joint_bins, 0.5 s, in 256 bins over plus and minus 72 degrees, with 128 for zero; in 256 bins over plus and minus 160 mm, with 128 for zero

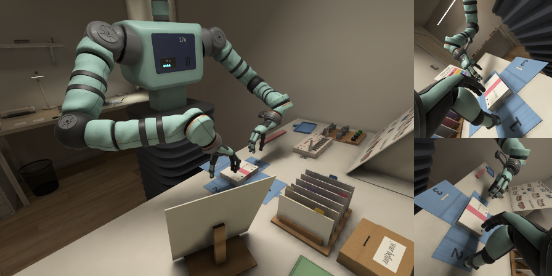R joints 35 40 -52 105 79 -69 -1, 384 -77 65, -2 -5 -100, 26 96 -6, 68, tips 13 -1 105, 18 79 105, 4 80 105. L joints 23 43 -38 98 110 -65 -48, 380 113 71, 3 -29 -96, -3 95 -30, 55, tips 13 -5 105, 17 -72 105, 3 -73 105. Torso joints 335. Base. Camera 749 -455 422, -69 60 -41, 68 73 -6

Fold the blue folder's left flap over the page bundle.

126 122 125 119 123 133 123 215 128 128 128 128 128 128 128 128 128 117 125 133 121 124 140 119 137 128 125 128 128 131 128 128 130 128 128 128 128 128
